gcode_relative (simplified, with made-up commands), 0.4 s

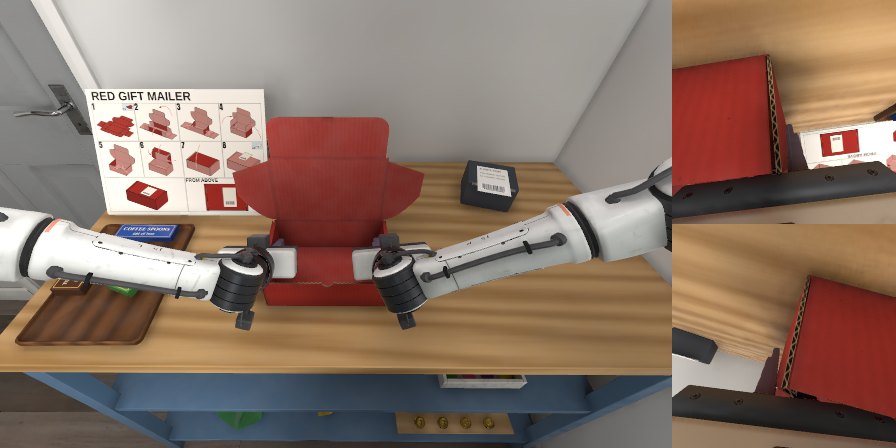R 592 -103 887, 81 -7 -58, -1 99 -13, 17. L 591 133 882, 80 0 -59, 0 100 0, 9. Base. Head 0 44. Camera 151 1 1371, 72 0 -69, 0 -100 0

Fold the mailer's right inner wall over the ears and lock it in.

T1 G91 G1 X-2.2 Y1.4 Z-18.4 A0.0 B-2.8 C0.3 S14.8
T2 G91 G1 X0.0 Y0.0 Z0.0 A0.0 B0.0 C0.0 S0.0
